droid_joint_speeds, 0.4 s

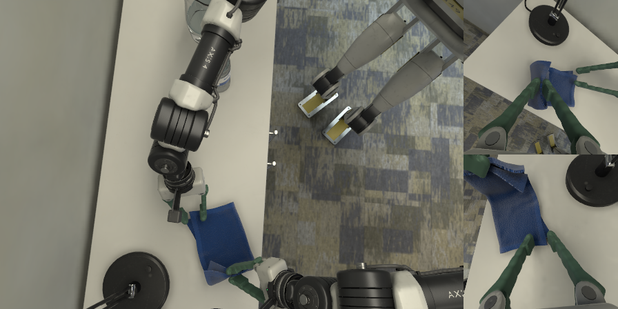R joints 127 4 -105 37 -51 26 76, 841 -37 36, 28 47 -84, 86 -51 0, 31. L joints 135 20 -105 62 -50 11 120, 846 130 101, 45 -35 -82, -38 -91 18, 4. Torso joints 367. Camera 741 -12 859, -9 -10 -99, -76 65 1

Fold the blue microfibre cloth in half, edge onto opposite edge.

[-0.04, -0.02, -0.01, -0.03, 0.03, -0.01, -0.02, 0.75, 0.00, 0.00, 0.00, 0.00, 0.00, 0.00, 0.00, 0.98, 0.000]
